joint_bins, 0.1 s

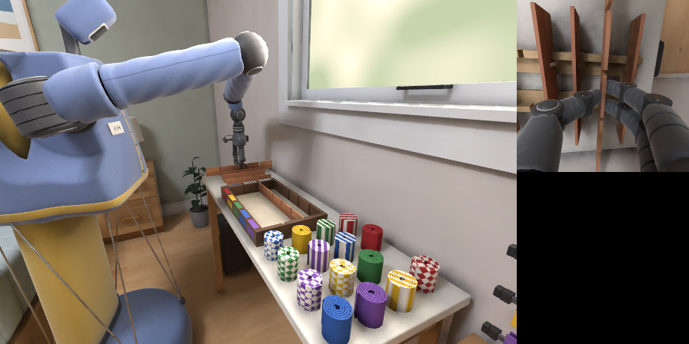R joints 105 -10 -105 96 -67 12 95, 577 335 67, -1 7 -100, -20 98 7, 0, tips 0 -11 175, 15 10 177, -15 10 177. Torso joints 587. Base. Camera 530 -929 434, 11 94 -31, 99 -12 -3

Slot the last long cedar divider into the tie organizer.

132 130 131 129 125 133 122 1 128 128 128 128 128 128 128 128 128 129 128 128 128
